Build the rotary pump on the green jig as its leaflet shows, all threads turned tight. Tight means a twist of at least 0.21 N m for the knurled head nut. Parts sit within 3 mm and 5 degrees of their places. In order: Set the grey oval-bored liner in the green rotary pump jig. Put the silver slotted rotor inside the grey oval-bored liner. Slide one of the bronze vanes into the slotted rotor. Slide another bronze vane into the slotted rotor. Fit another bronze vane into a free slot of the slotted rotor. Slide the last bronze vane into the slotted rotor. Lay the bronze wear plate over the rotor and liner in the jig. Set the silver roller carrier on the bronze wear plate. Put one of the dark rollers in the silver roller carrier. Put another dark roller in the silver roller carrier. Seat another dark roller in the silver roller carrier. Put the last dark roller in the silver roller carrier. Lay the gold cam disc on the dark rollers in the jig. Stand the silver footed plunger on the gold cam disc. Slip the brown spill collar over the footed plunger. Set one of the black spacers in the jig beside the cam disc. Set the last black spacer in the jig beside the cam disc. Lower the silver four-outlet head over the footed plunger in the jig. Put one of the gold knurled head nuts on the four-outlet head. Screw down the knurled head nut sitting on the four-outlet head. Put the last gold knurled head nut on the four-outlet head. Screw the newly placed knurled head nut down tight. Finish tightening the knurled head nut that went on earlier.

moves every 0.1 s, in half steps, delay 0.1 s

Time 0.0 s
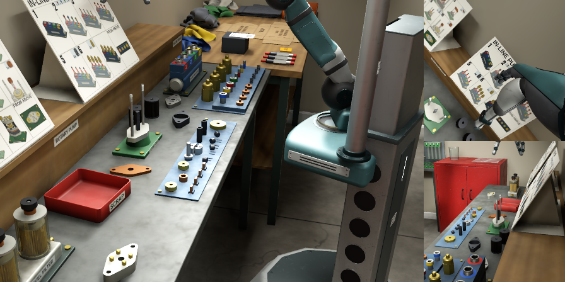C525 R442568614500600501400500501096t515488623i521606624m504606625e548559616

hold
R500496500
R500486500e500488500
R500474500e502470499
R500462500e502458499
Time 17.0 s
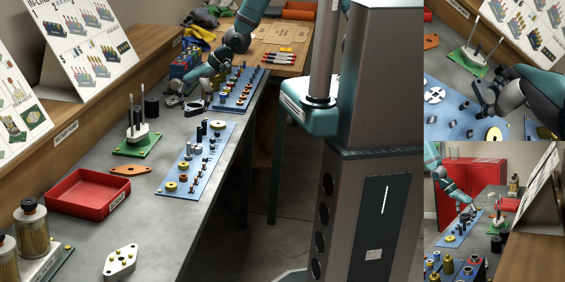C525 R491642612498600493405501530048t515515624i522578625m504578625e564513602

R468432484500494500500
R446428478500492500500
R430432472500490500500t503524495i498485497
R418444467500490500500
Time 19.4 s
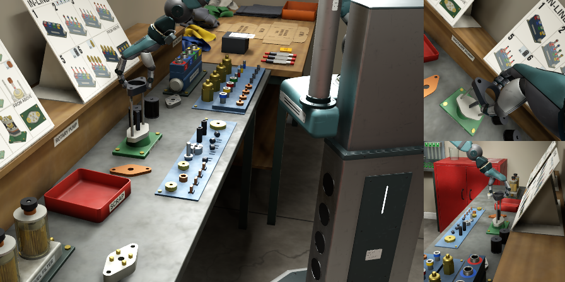C525 R451622595500600496400501510048t515515624i521578625m504578625e553520595

R502502501
hold
hold
hold
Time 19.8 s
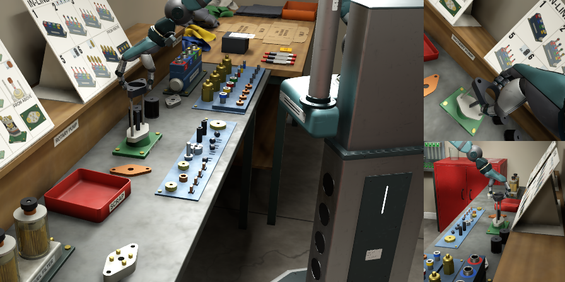C525 R451623595500600496400501510048t515515624i521578625m504578625e553520595

R500514500
R500534500
R500554500
R502564499
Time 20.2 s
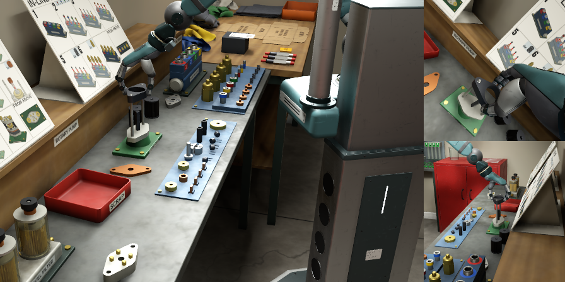C525 R451628595500600496400501510048t516515624i521578625m504578625e551521596

R500568500
R500570500
R500566500
R502558499
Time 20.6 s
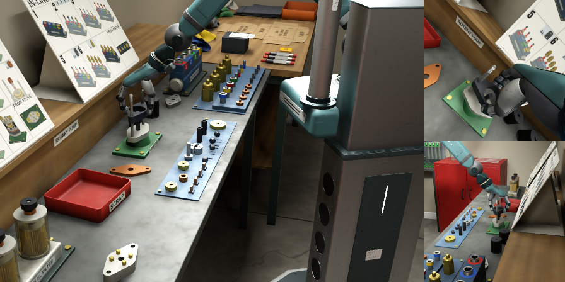C525 R451643595501600496400501510048t515515624i521579625m504578625e544527596

R502544499
R502530499
R500514500
hold
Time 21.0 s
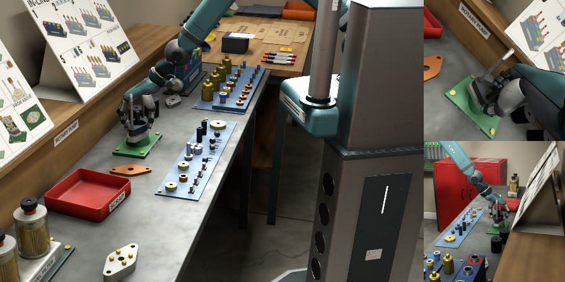C525 R451651595500600496400501510048t515515624i521579625m504578625e539533596

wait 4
Rt500524495
hold
hold
Rt500512498i500492499m500495499
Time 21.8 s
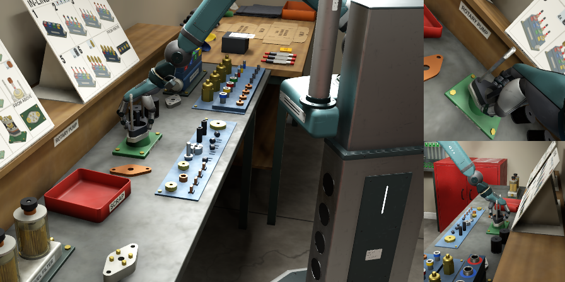C525 R451652595500600496400501510049t515514624i521579625m504578625e538533596

Rt501500500i500500501m500499500
Rt500498500i500502500m500502500
Rt500497500i500504500m500504500
Rt500492500i500509500m500509500
Ri500507500
Rt500496500i500503500m500504500
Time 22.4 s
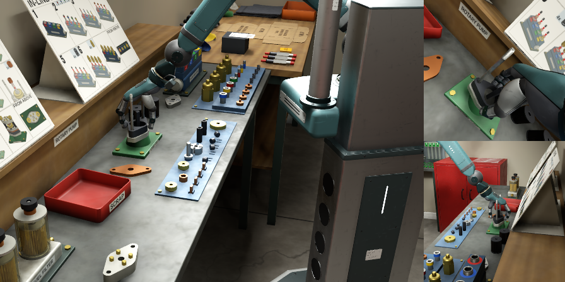C525 R451651595500600496400501510062t515508624i521586626m504585626e539533596

hold
R502490499t500501500
R500472500
R502446499t500505500i500492500m500495500
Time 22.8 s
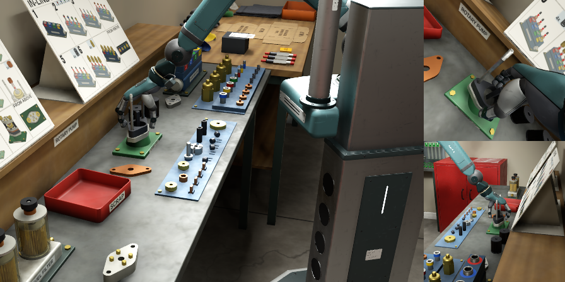C525 R451650595500600496400501510066t515506624i521587626m504587626e539533596

R506422498t500505500
R519408493500498500500t500505500i500497500m500495500
R537404485500496500500t500504500i500498500m500495500
R559416475502494499500t500504500
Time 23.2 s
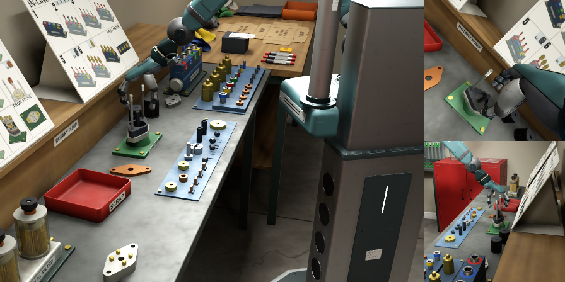C525 R454634594500600496400500509055t515511624i521581626m504582626e547524595

R579438465502492499500t500506499i500494499m500498499
R592470457502490499500t500502500i500499500
R597496454502488499500
R586522459501490498500i500502500
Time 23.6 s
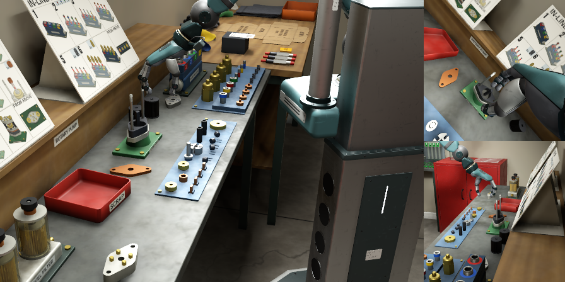C525 R470623587499600497400499502048t515516624i521578626m504579625e564513593

R564544469499492498500
R538552481
R518548489499498498500
R507532496
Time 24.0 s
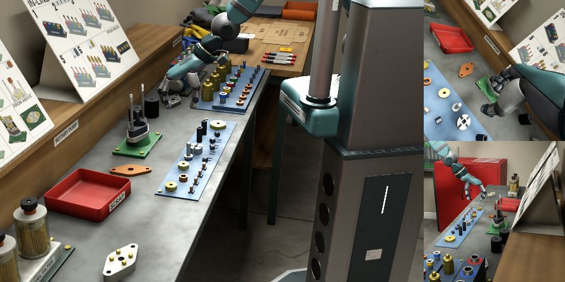C525 R482630583500600497400500498049t515515624i521579625m504579625e568511591

R504514499
hold
hold
hold
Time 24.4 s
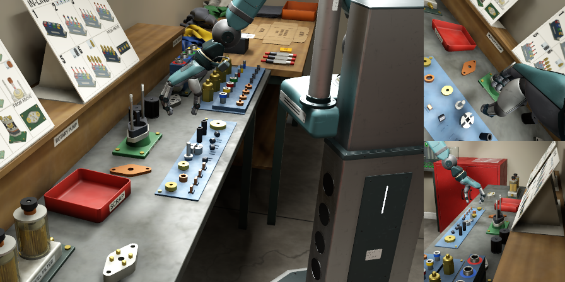C525 R483634582501600497400501497049t515515624i521579625m504579625e566512591

B504500502
R500500500 B515500510
B531501519
B545501528
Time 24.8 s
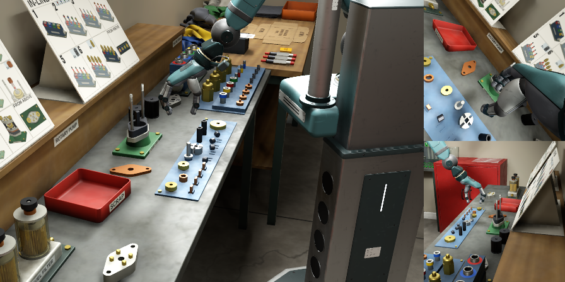C525 R482634583501600498400500495049t515515624i521579625m504579625e565512593

R499500502500498500500 B554501532
B557502534
B555502535
B547501529
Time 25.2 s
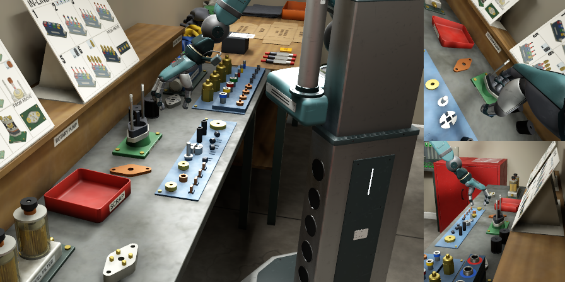C525 R476634592501600498401500485049t515515624i521579625m504579625e558512609

B535501520
R501500498 B519500512
R501500498
hold
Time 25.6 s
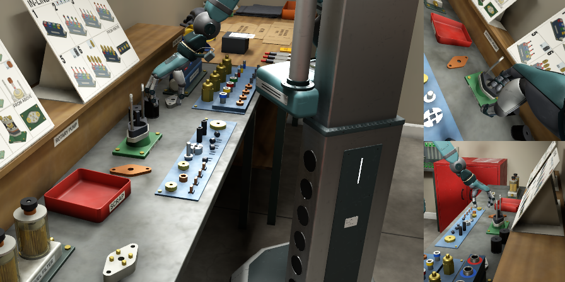C525 R472634598501600498402501480049t515515624i521579625m504579625e552512621

hold
hold
hold
hold
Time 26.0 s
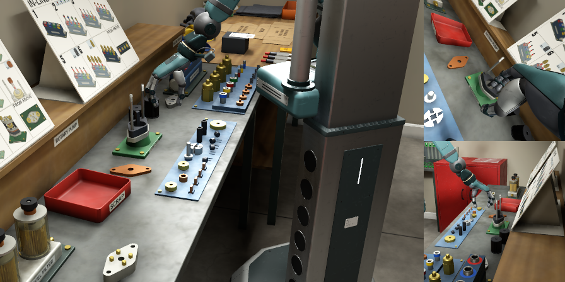C525 R472634598501600498402501480049t515515624i521579625m504579625e552512621

R510510493500498500500 B500500500
R523524487500494500500
R537540477502490499500
R548550470502488501500
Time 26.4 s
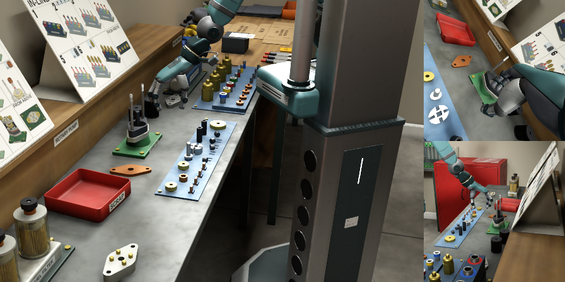C525 R475638596501600498403500477049t515515624i521579625m504579625e551513620

R555558466501486502500
R558560463500484500500
R554556464502486499500
R546546470500488500500
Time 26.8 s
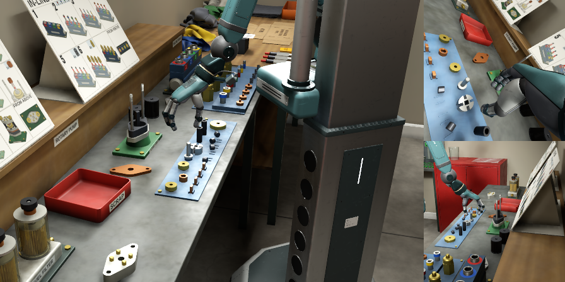C525 R486650589500600500406500467049t515515624i521579625m504579625e547516615

R535536477500490500500
R524524483500492500500
R514512490
hold
